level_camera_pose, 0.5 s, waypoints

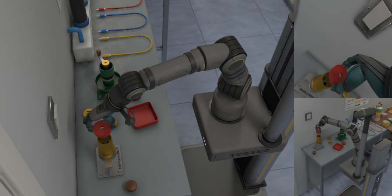R -152 891 579, 1 100 2, -100 1 -5, 51, tips 12 7 105, 17 70 106, 3 70 105. Base. Camera 1118, -1 79 62, 100 1 0
R462723395501600502400501495051t500500500i500500500m500500500 B500500500

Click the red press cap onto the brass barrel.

R462726395501600502400501494037t501520498i499487499m500493499
